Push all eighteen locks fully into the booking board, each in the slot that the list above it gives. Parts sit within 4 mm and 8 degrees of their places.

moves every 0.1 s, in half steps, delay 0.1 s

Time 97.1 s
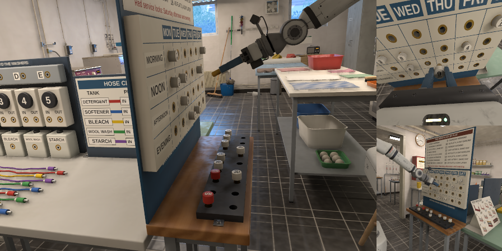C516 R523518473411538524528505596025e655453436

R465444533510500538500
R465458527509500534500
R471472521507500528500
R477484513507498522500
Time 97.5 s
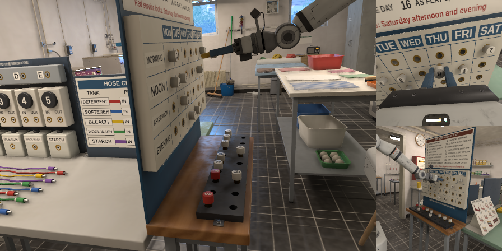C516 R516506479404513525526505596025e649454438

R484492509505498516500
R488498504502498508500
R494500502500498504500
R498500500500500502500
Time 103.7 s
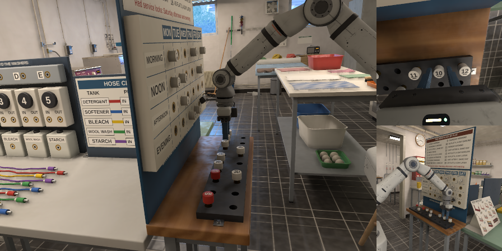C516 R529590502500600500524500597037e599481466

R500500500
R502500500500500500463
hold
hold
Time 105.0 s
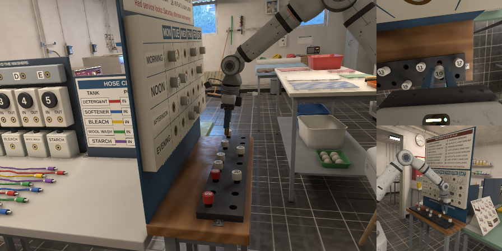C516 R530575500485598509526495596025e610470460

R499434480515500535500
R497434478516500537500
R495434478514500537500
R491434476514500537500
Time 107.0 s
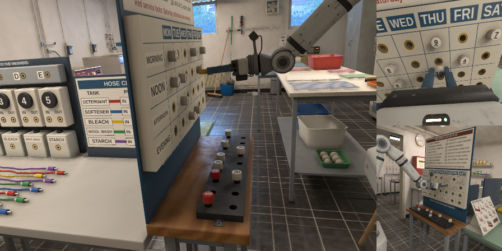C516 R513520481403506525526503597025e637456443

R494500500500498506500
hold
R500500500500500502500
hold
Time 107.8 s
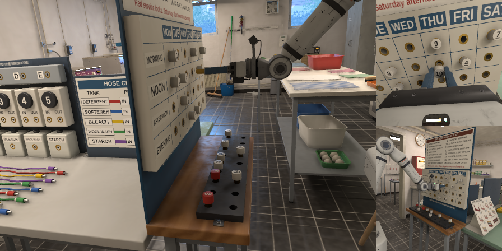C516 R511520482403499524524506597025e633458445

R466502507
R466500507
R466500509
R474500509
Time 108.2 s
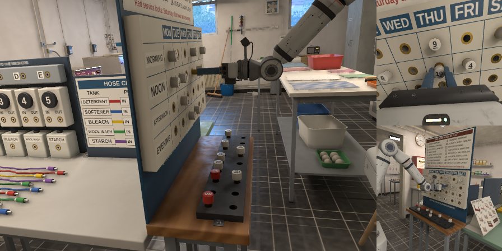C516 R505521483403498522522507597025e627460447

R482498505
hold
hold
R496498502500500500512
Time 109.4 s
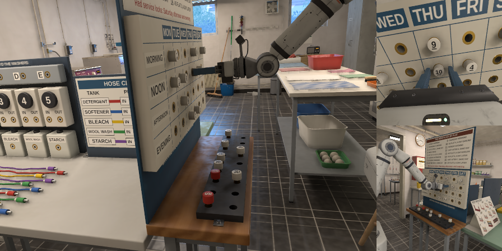C516 R504521484403507524525506597044e630459446

R538526494496504460500
R536534496496504460500
R532542499496504462500
R528550501494504462500
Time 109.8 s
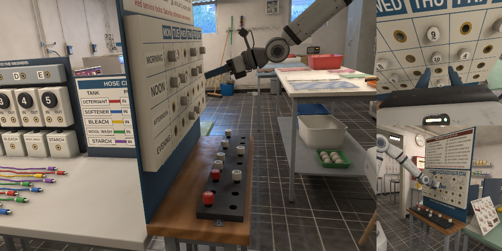C516 R513525483409532527528500596044e640456442

R524556503492502460500
R522558505492502460500
R522560507492502460500
R518562507492502462500
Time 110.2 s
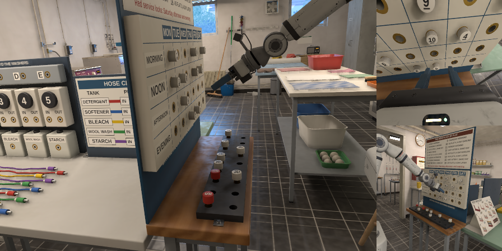C516 R519536483422557526530497595044e640456442

R516564505490500462500
R516566505490500462500
R514566505488500460500
R512564507488500462500
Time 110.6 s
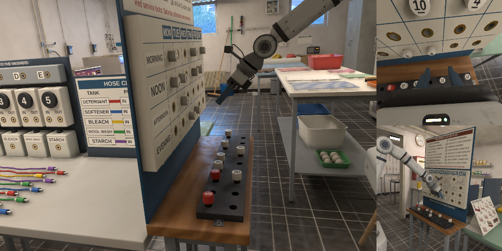C516 R522550484440577523529495595044e633458444

R508564508488500462500
R510564506488500462500
R508564506488498462500
R506562506487498465500
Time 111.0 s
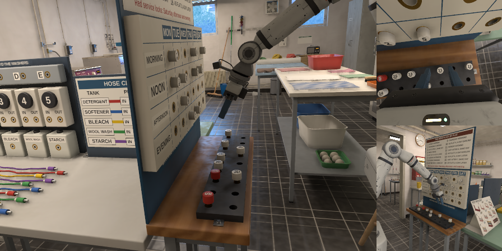C516 R524563486463591516528495596044e621462449

R504560504487498465500
R504556502487498465500
R504548502487498469500
R502538502489498476500
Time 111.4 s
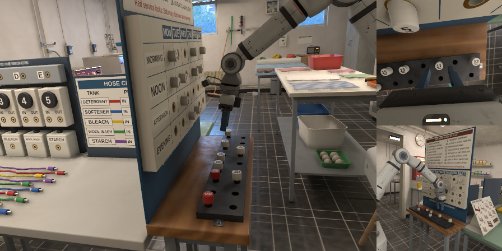C516 R525575487487599506526497597044e608470455

R500522500493498484500
R500512498496498492500
hold
hold
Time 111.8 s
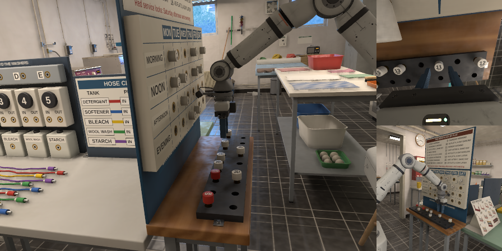C516 R525581487500600500524500597044e601476458

hold
hold
R500522500
R500542500500500500493
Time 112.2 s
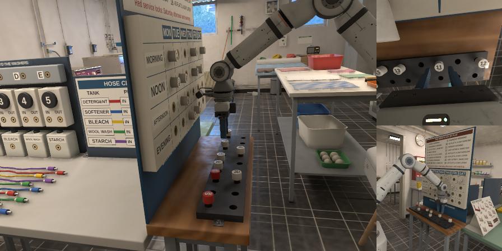C516 R526581487500600500524500597044e601476458

R502546500
R500532500
R502516500
hold
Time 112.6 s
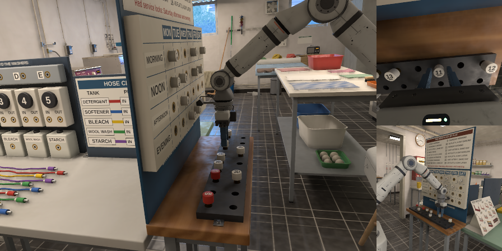C516 R526589487500600500524500597037e598479459

hold
R500500500500500500463
hold
hold
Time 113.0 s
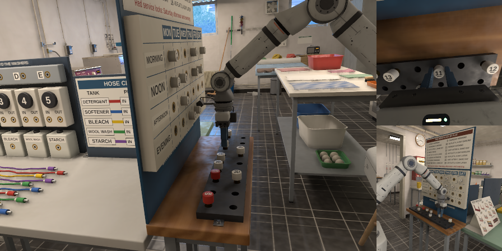C516 R526590487500600500524500597026e598479459

hold
R500494500
R500470500
R500444500500502502500
R504438496503504514500
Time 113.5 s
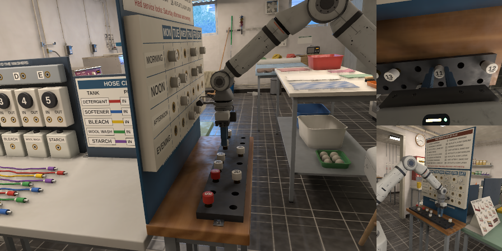C516 R526588487500600500524500597025e598479459

R506450490505506528500
R505458480508506538500
R503458470508506540500
R498458460508504540500
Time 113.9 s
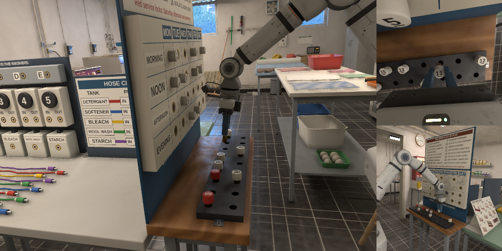C516 R526577485483599503527501596025e609470455

R492460452506502538500
R488462446508500538500
R485462439508498540500
R483464433508496540500
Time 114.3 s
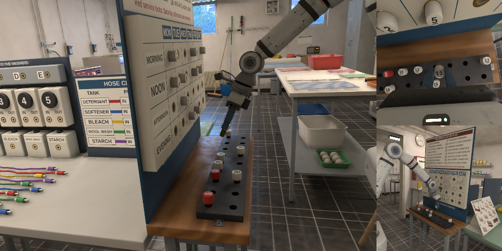C516 R525569475457590509528504596025e621462447

R479464429508496538500
R475468423508496538500
R471468417506496540500
R468470415508496540500
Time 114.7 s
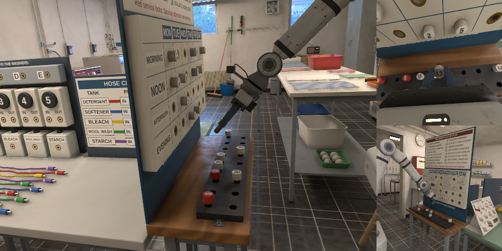C516 R520562461434574512524506597025e629459441

R464470413508496540500
R460474414508496540500
R461476418506496540500
R459482424508498538500
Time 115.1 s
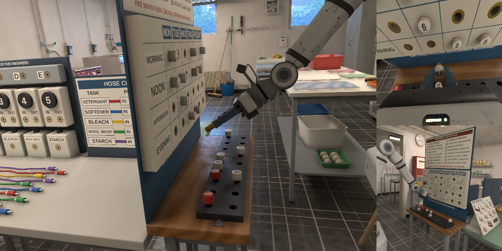C516 R513556444416553514520507598025e627459435

R459484430508500540500
R457488438508502540500
R460494450510504538500
R467498465509508534500
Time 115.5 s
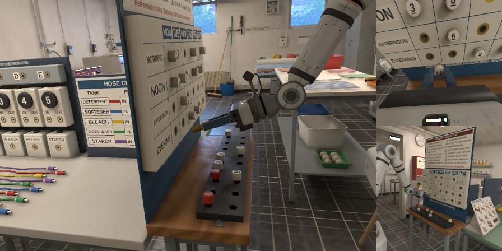C516 R505553429405527516518507598025e617464428

R473500477507508530500
R479500487507508524500
R486502495505506518500
R492502498503506512500
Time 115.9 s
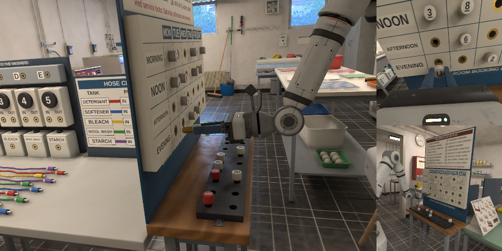C516 R499553423403506522522505597025e605471422

R496500500502502508500
hold
hold
R500500500
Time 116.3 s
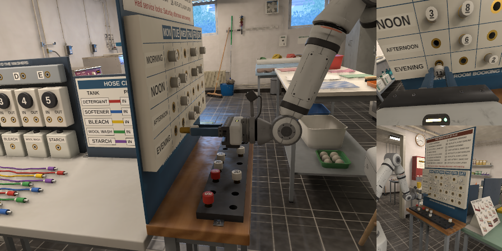C516 R498553423403500524524505597025e601474421

hold
R498500500
R492500502498500500500
R484502505496498502500
R474502507
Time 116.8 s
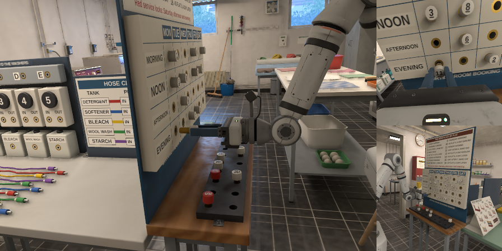C516 R497554423403500524524505597025e601474421

R468500509
R464500509
R466500509
R474500509
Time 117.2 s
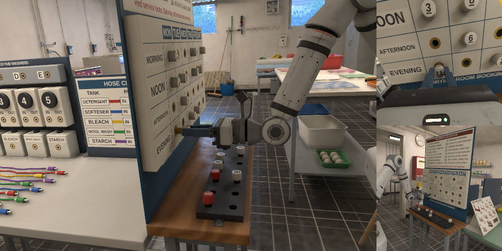C516 R491554425403499523523507597025e598476422

R482500507
hold
hold
R496500504500500500512
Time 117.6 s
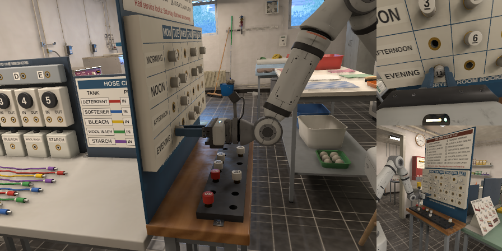C516 R487554426403499522522507597025e596478423

hold
hold
R496500502
R502500498500500498507
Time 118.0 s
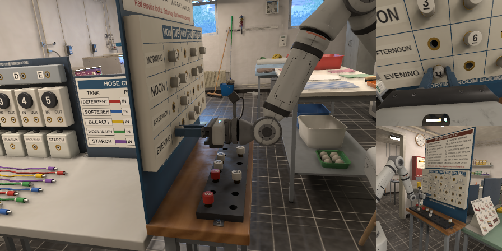C516 R487554426403499522522507597037e596478423

R516498495497496488500
R532498493497490478500
R544498494499486470500
R544500500498486464500
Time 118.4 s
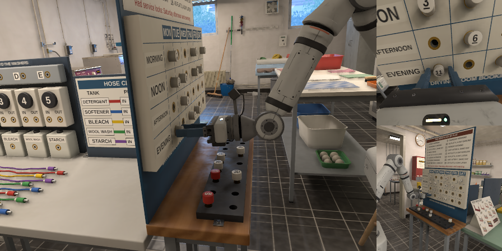C516 R489554426402507519520506598044e600474424

R545502520498490462500
R548504540498492462500
R549508564498496462500
R549510582498500462500
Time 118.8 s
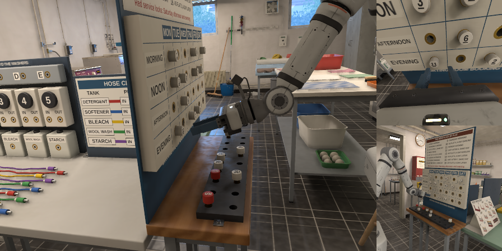C516 R499554429406532512513503599044e614465429

R550512594498502462500
R548512600498504464500
R544514604499508466500
R542516604499510468500
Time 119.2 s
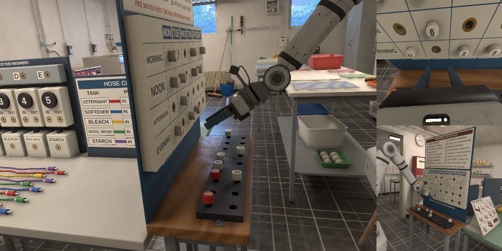C516 R509557447417555512514500599044e624460437

R540518604497510468500
R536518607497510468500
R537522609495510468500
R539524612495510468500
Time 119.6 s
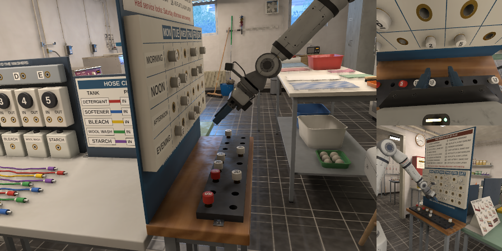C516 R517560468433572515521498598044e627459443

R537526611495510468500
R534526607493510468500
R532530603491508466500
R530532601491506464500
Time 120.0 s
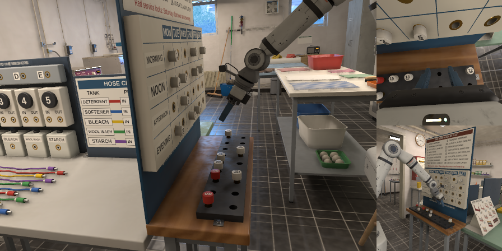C516 R525565490451586515527498596044e623462451

R528536591491504464500
R523538581491502464500
R519540565489498464500
R512540550489496464500
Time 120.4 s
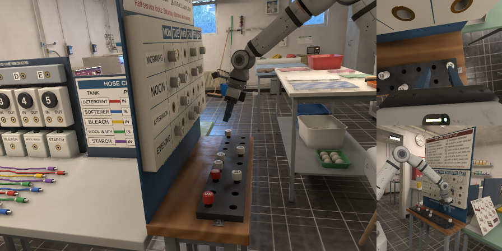C516 R531572509475596510529498596044e614469462

R507536530489494468500
R505528516491494476500
R502518506495496484500
R500510502498498492500
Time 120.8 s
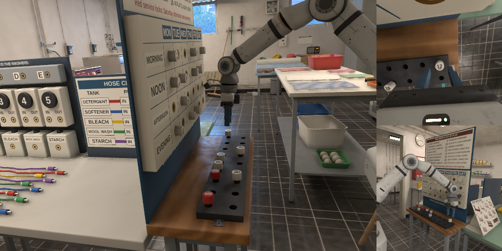C516 R533580517496600501525500597044e605479471

hold
hold
hold
hold
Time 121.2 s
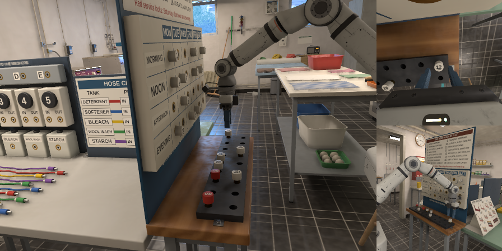C516 R533581517500600500524500597044e603481472

R500522500
R502542500500500500493
R502548498
R500534500
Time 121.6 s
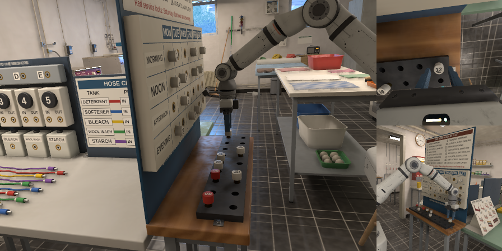C516 R533587517500600500524500597044e602482473

R500516500
R500506500
hold
R500500500500500500463
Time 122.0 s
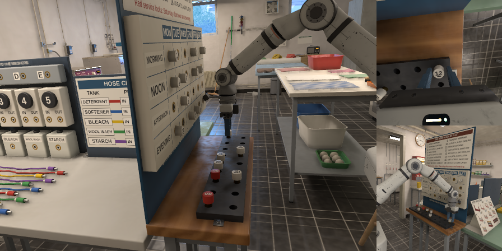C516 R533590517500600500524500597037e600484474

hold
hold
hold
R502494500
R502470500
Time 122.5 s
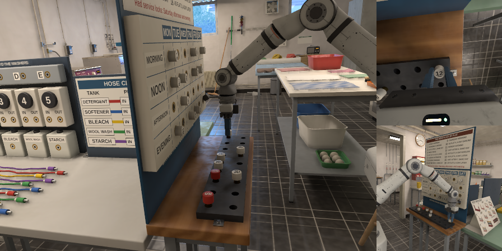C516 R533590517500600500524500597025e600484474

R500444498502500502500
R502436494510502512500
R506442490521504523500
R505448488525504531500
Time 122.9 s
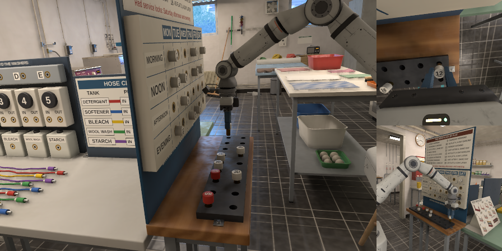C516 R533582517497600503525498597025e604479471

R503446486523502533500
R501448484521502533500
R499446482521502535500
R497446480519500535500
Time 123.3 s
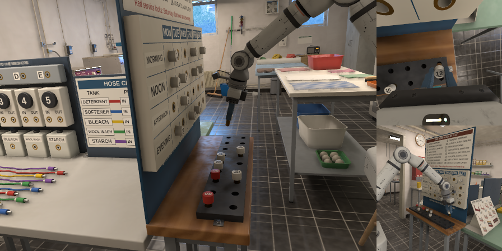C516 R534571514475595519528488595025e617467461

R495446480518500537500
R491448480516498537500
R491448478516498537500
R489450478514498537500
